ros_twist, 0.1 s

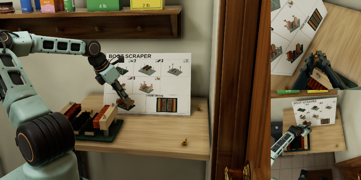R 591 161 941, 46 -22 -86, -44 -90 -1, 17. Base. Camera -364 -527 1414, 78 52 -35, 54 -84 -5

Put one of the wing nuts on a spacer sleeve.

twist: {linear: {x: -0.125, y: 0.084, z: 0.104}, angular: {x: 0.02, y: 0.00, z: 0.50}}
gripper: {position: 0.008}
cmd_vel: {linear: {x: 0.000, y: 0.000}, angular: {z: 0.00}}
